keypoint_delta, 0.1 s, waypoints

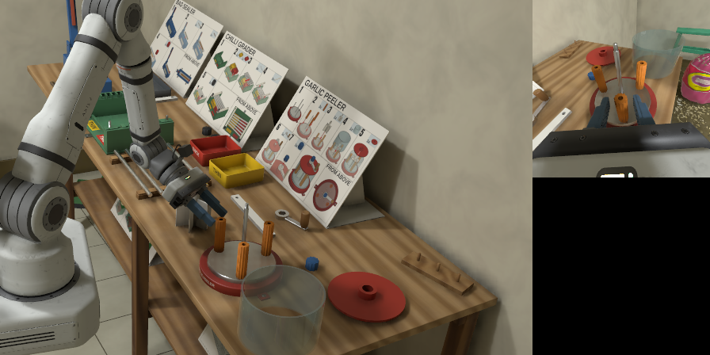R -42 812 1324, 76 48 -44, -50 0 -86, 39. Camera 933, 4 47 88, 100 -9 0

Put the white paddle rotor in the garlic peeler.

R477477519500500499500500499
